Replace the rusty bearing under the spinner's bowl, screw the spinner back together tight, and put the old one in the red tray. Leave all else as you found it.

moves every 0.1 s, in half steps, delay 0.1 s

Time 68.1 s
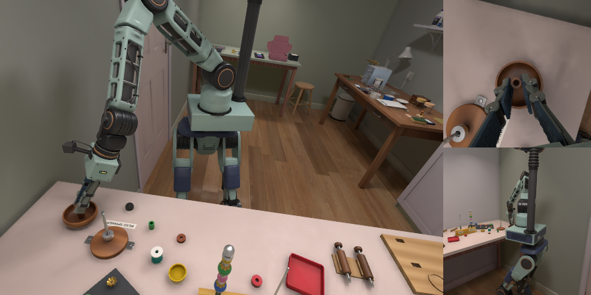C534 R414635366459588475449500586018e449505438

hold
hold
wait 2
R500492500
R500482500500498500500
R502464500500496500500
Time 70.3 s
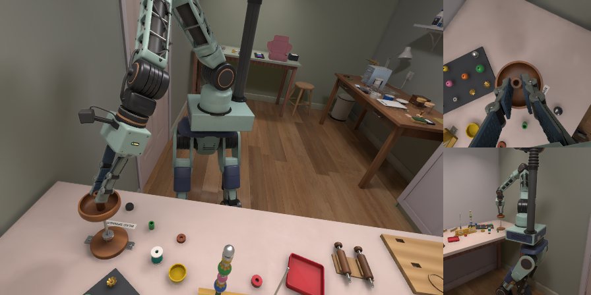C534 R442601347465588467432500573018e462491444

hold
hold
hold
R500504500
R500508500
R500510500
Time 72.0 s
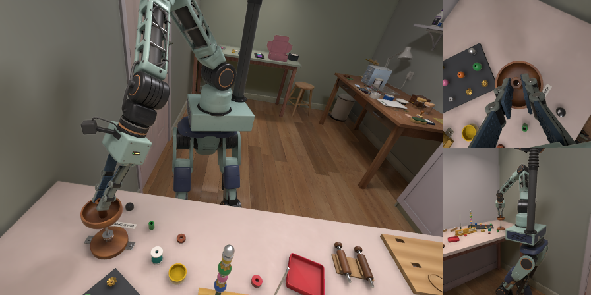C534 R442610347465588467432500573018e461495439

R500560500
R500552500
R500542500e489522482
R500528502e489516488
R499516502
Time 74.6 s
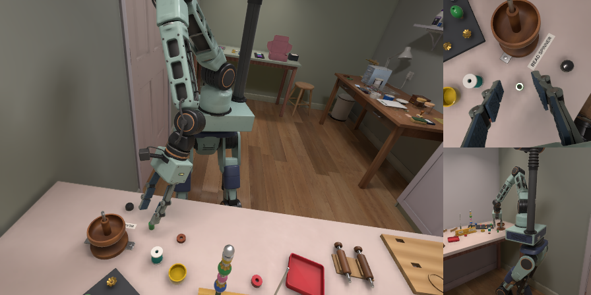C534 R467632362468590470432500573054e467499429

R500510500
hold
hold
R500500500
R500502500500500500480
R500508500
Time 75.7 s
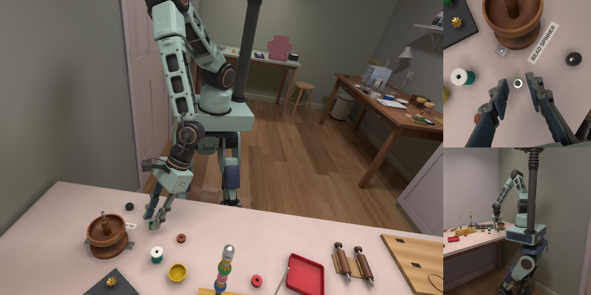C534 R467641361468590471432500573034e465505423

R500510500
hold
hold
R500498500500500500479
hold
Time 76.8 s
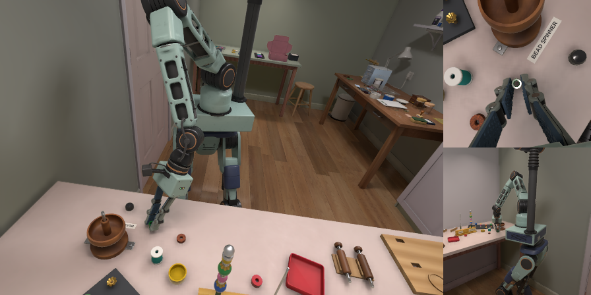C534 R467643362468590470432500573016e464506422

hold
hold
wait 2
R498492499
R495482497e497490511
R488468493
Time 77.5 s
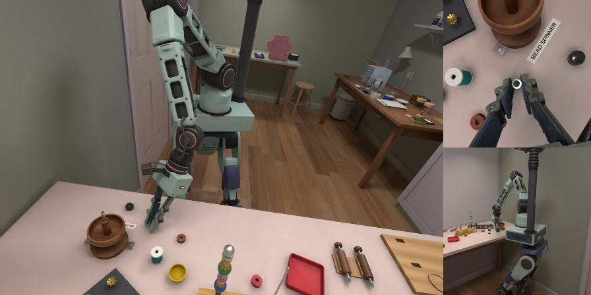C534 R467641361468590470432500573016e464505424

R479454489
R469440481
R459428475
R452424471e493470545
R449424469e486480543
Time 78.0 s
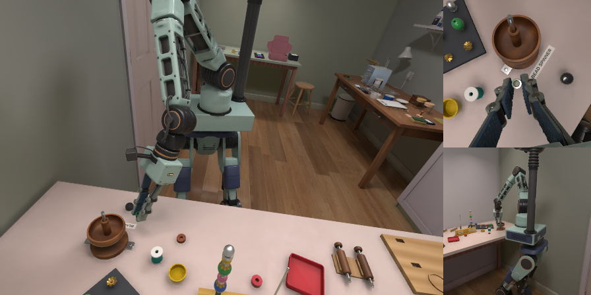C534 R457624356468590471432500573016e465496434

R445428468500498500500
R447434468
R452448473
R460464479
R473486484
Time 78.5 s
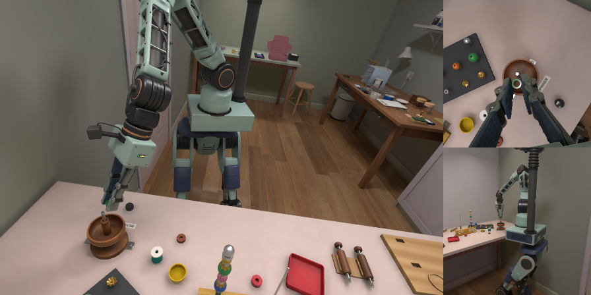C534 R444608349469590471431500573016e460494441

R485502491
R495506495
hold
hold
R498506500
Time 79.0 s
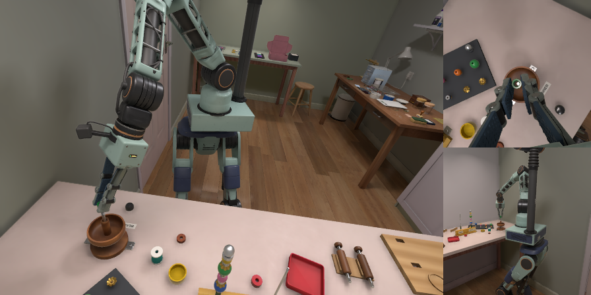C534 R442609347468590471431500573016e460495440

R498512500
R500518498
R502524500
R500530502
R500534500
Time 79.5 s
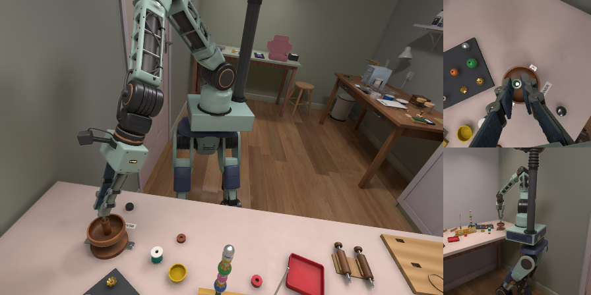C534 R442614347468590470432500573016e459497437

R500526500
R500518500
hold
hold
R500500500
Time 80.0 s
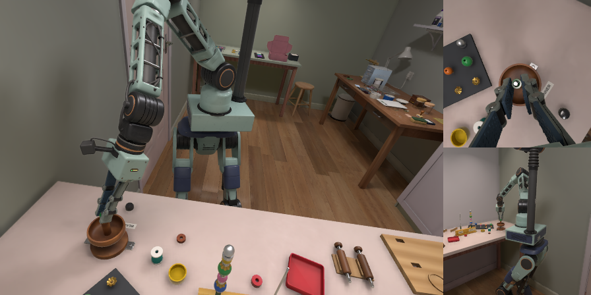C534 R442618347468590470431500573016e459499435

hold
R500500500500500500518
hold
hold
hold
hold
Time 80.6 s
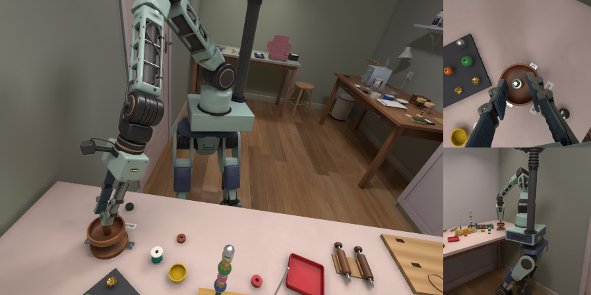C534 R442618347468590471431500573034e459499435

hold
R500492500501500498500
R499480502503500495500
R500468510506498492500
R501464522510498491520e483492533
R502478541510500489500e480492536
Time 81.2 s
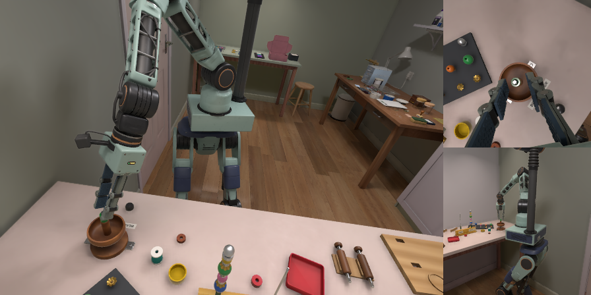C534 R442612350473593475431500572036e456498440

R502504557511500487500
R503532569517498484500
R505554577520498481500
R505568577519498479500
R504572567518498479500
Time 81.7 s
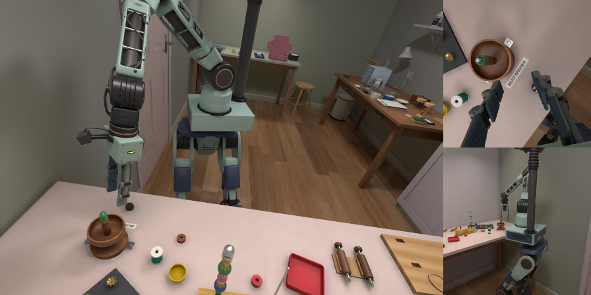C534 R443622368488599489430500571054e448501447

R503566553517500484500
R501556537514500488500
R501540522510500491500
R500526510507500494500
R501512504
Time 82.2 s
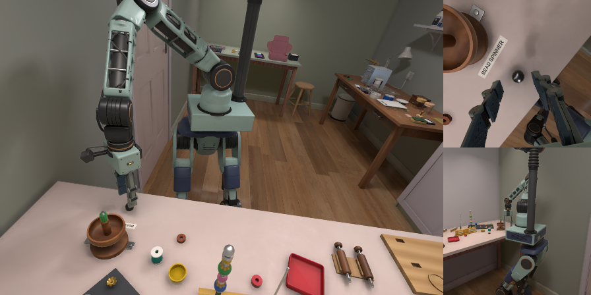C534 R443635378500600500430500571054e440510446

hold
hold
hold
R500506500500500500486
R500516500
R500530500
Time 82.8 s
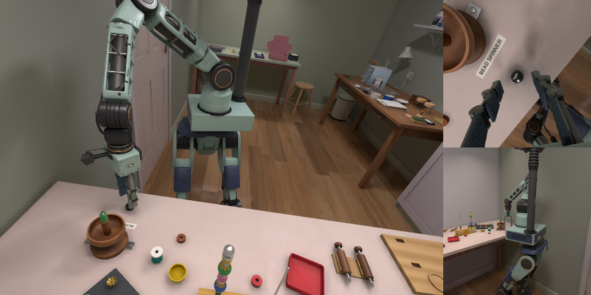C534 R443637378500600500430500571049e439511445

R500536500e487524491
R500532500e488522493
R500522500e494514493
R500510500e499504496
hold
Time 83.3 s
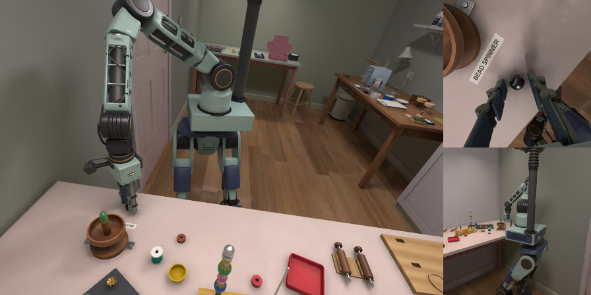C534 R443644378500600500430500571040e437515443

hold
R500500500500500500478
hold
hold
hold
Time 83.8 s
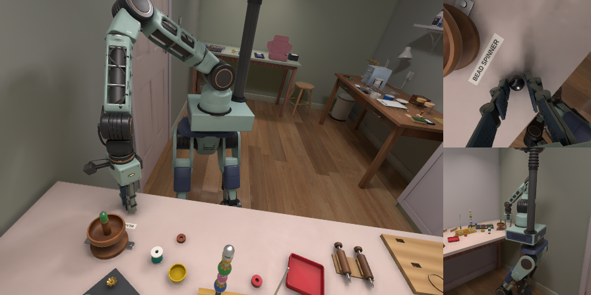C534 R443644378500600500430500571025e437515443

hold
hold
R500500500500500500492
hold
hold
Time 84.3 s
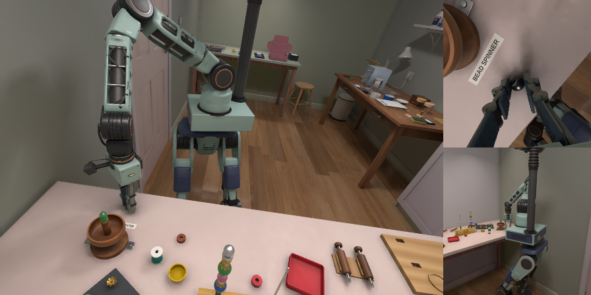C534 R443644378500600500430500571024e437515443

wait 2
R500492500500498500500
R501480498
R500462490500498500500
R500446482500496500500
R500434465500494498500
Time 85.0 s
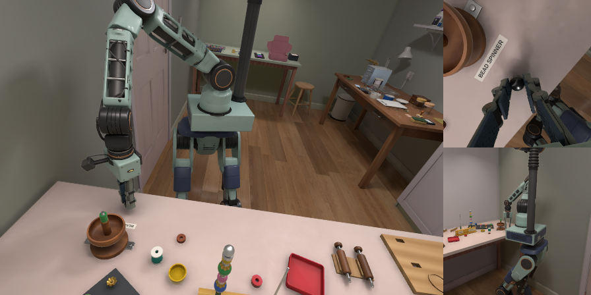C534 R443636376500600500428500570024e439512445

R498424451500492500500
R497420439500492500500
R500422434500492500500
R500428432500492500500
R499432430500494500500
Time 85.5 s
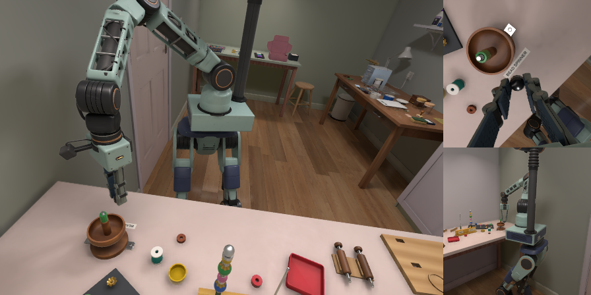C534 R443615360500600500423500564024e443510440

R499444438500494500500
R500456451500494500500
R500472467
R499484480
hold
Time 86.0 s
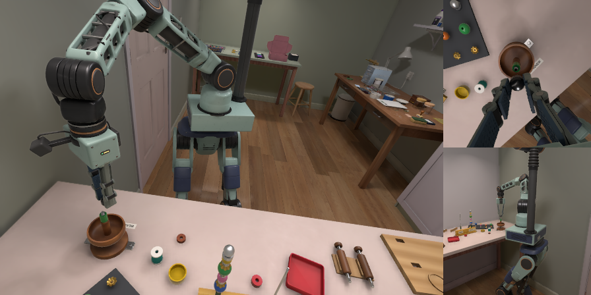C534 R443605348500600500421500561024e446512433

R500498498
R500500500
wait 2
R495506497
R490514494500498500500
R490522492
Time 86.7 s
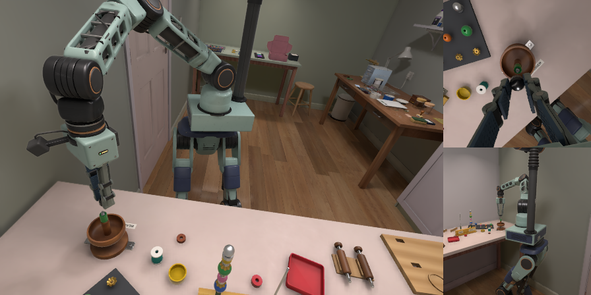C534 R442605347500600500421500561024e446514432

R490528492e490520494
R493526496e489518497
R498520499
R500514500
R500512502
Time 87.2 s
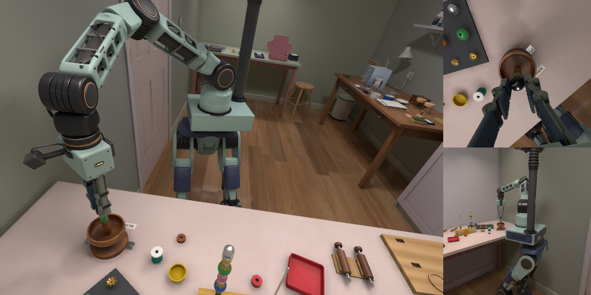C534 R440611346500600500420500561024e444517430

hold
R500502500
hold
hold
R500502500500526500500
R500502500500554500500
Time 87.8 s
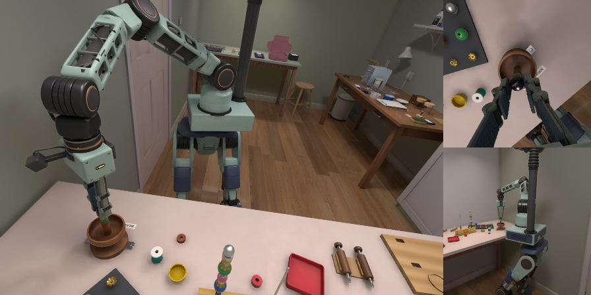C534 R440612346500600500425500566024e444517430

R500502500500578500500
R500502500500596500500
R500502500500606500500
R500502500500608500500e520486491
R500502500500608500500
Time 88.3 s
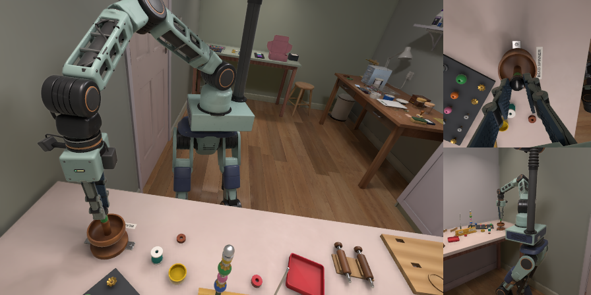C534 R440612346500600500505500600024e450512428

R500502498500608500500
R500502498500606500500
R500502498500606500500
R500502498500606500500e522490488
R500502498500606500500
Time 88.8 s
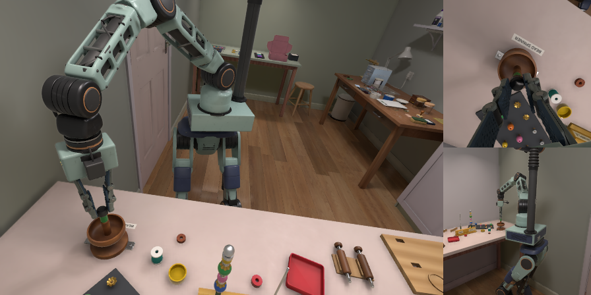C534 R441613346500600500588500548024e457508426

R499502496500608500500
R497502497500606500500
R497502497500606500500
R497502497500606500500e520496489
R497502497500608500500
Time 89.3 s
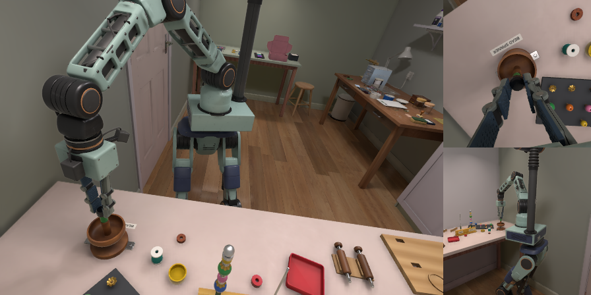C534 R441613346500600501588500452024e464506422

R495502497500608500500
R495502497500604500500
R495502497498606500500
R495502497499606502500
R495502497500606502500e522498490
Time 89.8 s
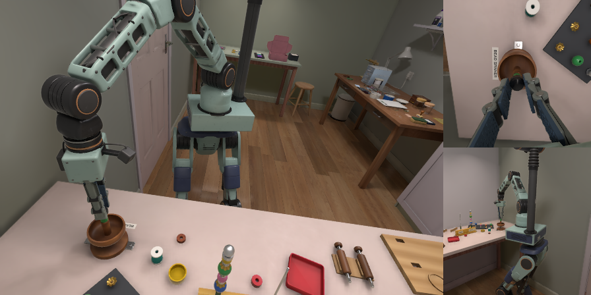C534 R441613346501600500505500400024e471505419

R495502497500608500500
R496502499500606500500
R496502499500608502500
R496502499500606502500
R496502499500606502500
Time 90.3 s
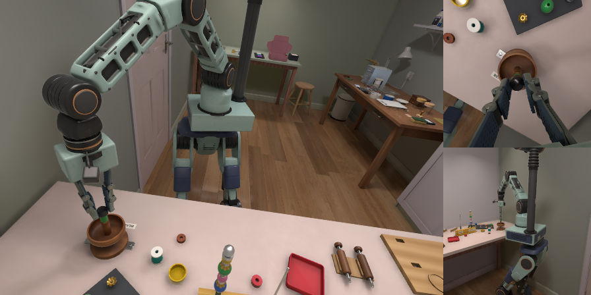C534 R441613346501600500418501443024e478504416

R496502499500602502500
R496502499500584502500e514504490
R496502499500560500500
R496502499500532500500
hold
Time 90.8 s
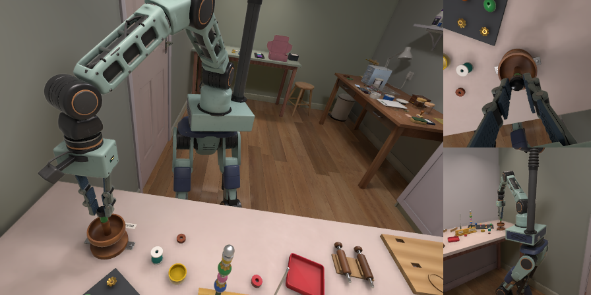C534 R441613346500600499400500507024e482505414

hold
R500500500500500500500
hold
hold
hold
R498500499500494500514
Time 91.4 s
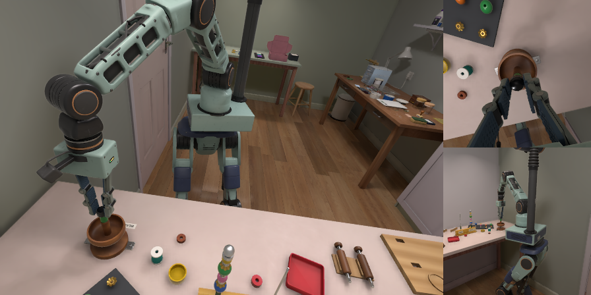C534 R441613346500600499400500508024e482505414

R496502499500488500500
R498502500500472500500
R500500500500450500500
R500498500500426500500
R500500500500404500500
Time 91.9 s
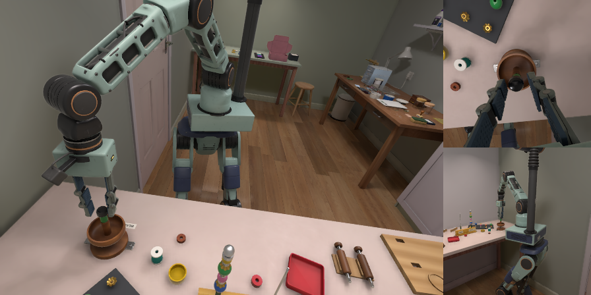C534 R440613346500600500402500479039e479505415

R500500500500394502500
R500500500500392502500
R502500500500392500500
R500500500500394500500e466502514
R500500500500394500500
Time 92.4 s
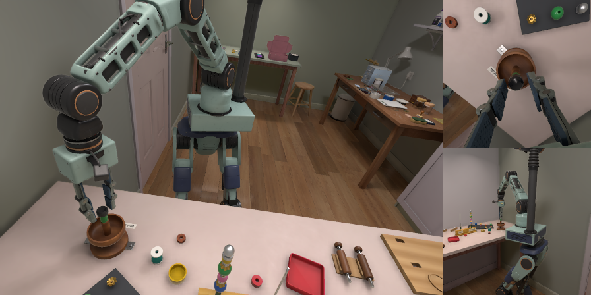C534 R441613346500600500465500406039e473505418

R500500502500394500500
R500500500500394500500
R500500500500394500500
R500500500500392500500
R500500502500392500500
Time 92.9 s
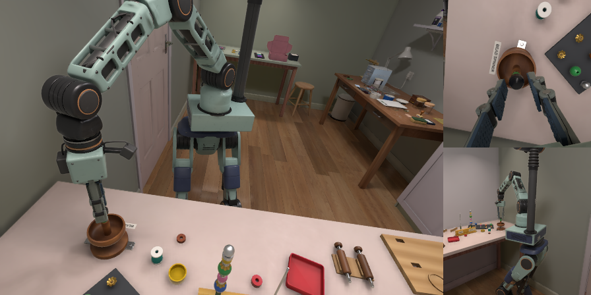C534 R441613346500600500561500421039e466505422

R500502502500394500500e470508512
R500502500502392500500
R500500500500392500500
R500500500500394500500
R500500502500392500500
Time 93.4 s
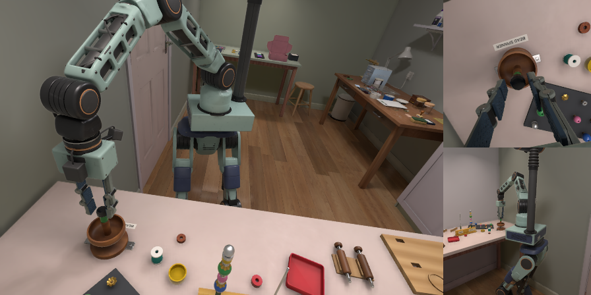C534 R441613346500600500599500511039e459508425

R502500500500392500500e470514514
R502500500500392500500
R500500500500394500500
R500500500500396500500
R500500500498392500500
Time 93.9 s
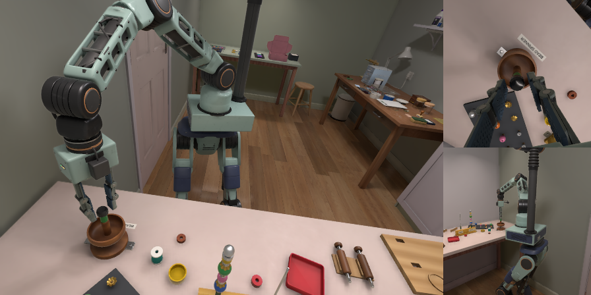C534 R441613346500600500543500590039e452511427

R500502500500392500500
R500502500500392500500e471522509
R502500500500394498500
R500500502500394500500
R500500500500392500500
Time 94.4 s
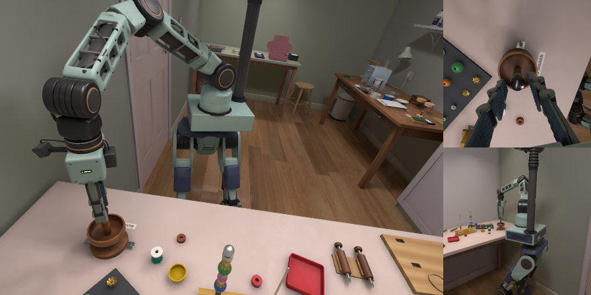C534 R441613346500600500446500584039e445516430

R502500500500396500500
R500500500500414500500e479520507
R500500500500440500480
R500500500500464498500
R500500500500482500500
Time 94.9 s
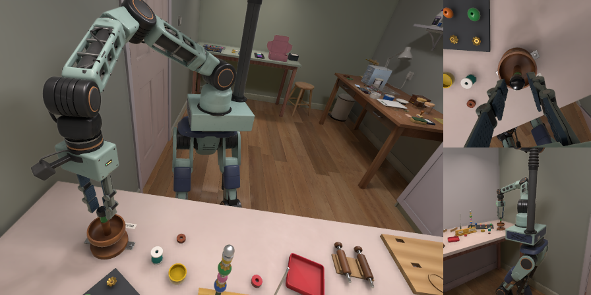C534 R441613346500600500403500522037e441520431

R500500500500494500500
R500500500500502500500
R500500500500524500500
R500500500500548500500
R500500500500576500490
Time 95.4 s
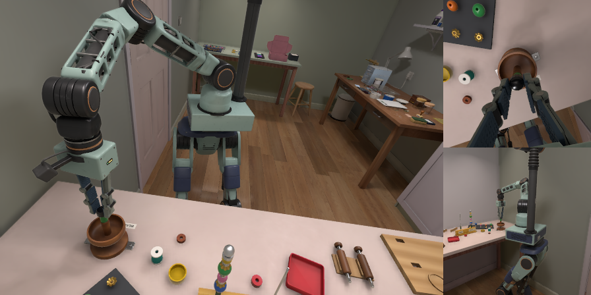C534 R441613346500600500405500530025e442519431

R500500500500598500500
R500500500500606500500
R500500500500608500500e521482493
R500500500500608500500
R500500500500608500500
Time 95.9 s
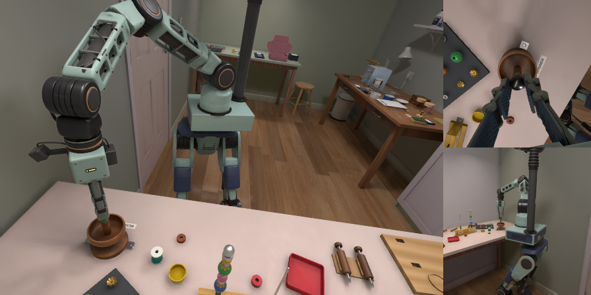C534 R441613346500600500467501594025e448514429

R500500500502608501500
R500500500502608500500e522488488
R498500500500608500500
R498500500500610500500
R498500500502610500500
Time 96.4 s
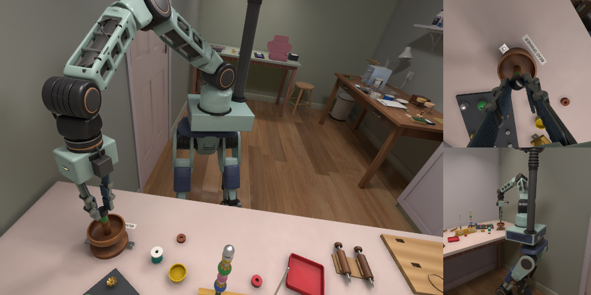C534 R441613346500600499564500577024e455509427

R498500500502610500500e524490488
R498500500502608500500
R498500500500608500500
R498500500500610500500
R498500500500608500500e522494488
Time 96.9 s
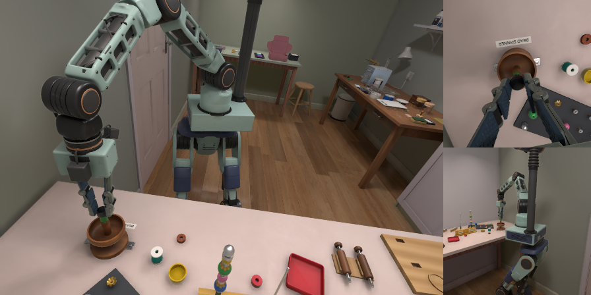C534 R441613346500600500599500485024e462506423

R498500500502610500500
R498500500500608500500
R498500500500608500500
R498500500500610500500
R498500499500610500500e524498488
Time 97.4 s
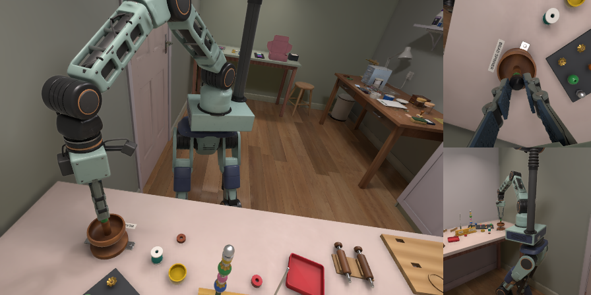C534 R441613346501600500537500407024e469505420

R498500499500606502500
R498500499500608502500
R498500499500608500500
R498500499500610500500
R498500499500608500500e522502488
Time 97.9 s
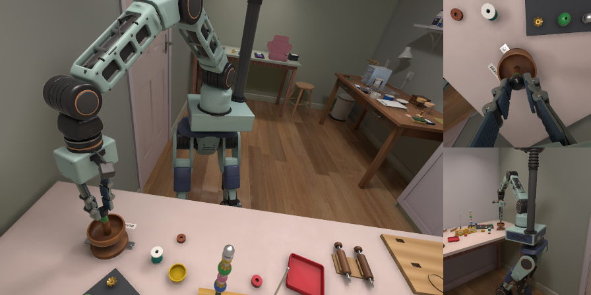C534 R441613346501600500440500420024e476504417

R498500499500606500500
R498500499500604500500
R498500499500586500500
R497500497500560500500
R497500497500532500500
